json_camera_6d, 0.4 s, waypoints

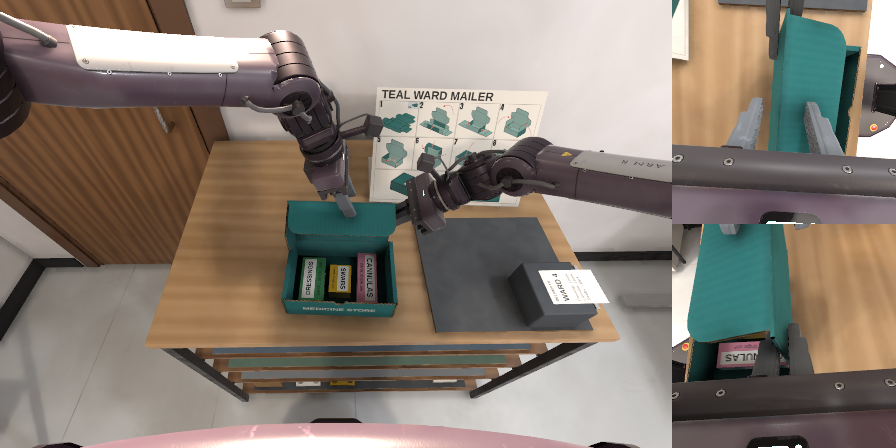R 99 -5 663, -76 37 53, 3 -80 60, 8. L 26 -44 606, 34 59 73, -4 79 -61, 41. Base. Head 0 53. Camera 688, 0 -60 -80
{"right": {"position": [0.099, -0.005, 0.663], "rotation": [-0.645, -0.473, -0.600, 0.028, -0.799, 0.600], "gripper": 0.008}, "left": {"position": [0.026, -0.044, 0.606], "rotation": [0.939, -0.181, -0.293, -0.040, 0.788, -0.614], "gripper": 0.041}, "base": [0.000, 0.000, 0.000], "head": [-0.001, 0.919]}

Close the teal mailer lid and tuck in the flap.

{"right": {"position": [0.100, -0.006, 0.662], "rotation": [-0.644, -0.483, -0.594, 0.036, -0.794, 0.607], "gripper": 0.026}, "left": {"position": [0.026, -0.040, 0.609], "rotation": [0.940, -0.179, -0.292, -0.041, 0.788, -0.614], "gripper": 0.041}, "base": [0.000, 0.000, 0.000], "head": [-0.003, 0.918]}
